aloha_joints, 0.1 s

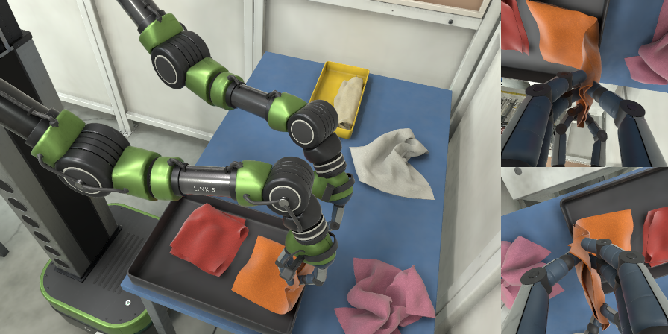R joints -10 42 58 -17 -70 -161, 740 -149 161, -12 -9 -99, -98 18 10, 0, tips 0 -8 145, 12 4 146, -12 5 148. L joints -16 43 54 9 -58 -156, 739 -43 169, -9 -40 -91, 99 1 -10, 0, tips 0 7 147, 12 -6 148, -12 -5 147. Torso joints 680. Base. Camera 790 -508 892, -25 61 -75, 93 38 0
[-0.279, 0.758, 0.940, 0.161, -1.009, -2.720, 0.00, 0.000, 0.007, 0.147, 0.012, -0.006, 0.148, -0.012, -0.005, 0.147, -0.168, 0.730, 1.020, -0.291, -1.217, -2.808, 0.00, 0.000, -0.008, 0.145, 0.012, 0.004, 0.146, -0.012, 0.005, 0.148, 0.680, 0.000, 0.000, 0.000]

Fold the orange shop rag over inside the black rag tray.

[-0.279, 0.771, 0.873, 0.158, -0.916, -2.741, 0.00, 0.000, -0.020, 0.131, 0.012, 0.015, 0.137, -0.012, 0.014, 0.136, -0.170, 0.738, 0.962, -0.314, -1.129, -2.779, 0.00, 0.000, 0.016, 0.132, 0.012, -0.012, 0.137, -0.012, -0.016, 0.137, 0.680, 0.000, 0.000, 0.000]
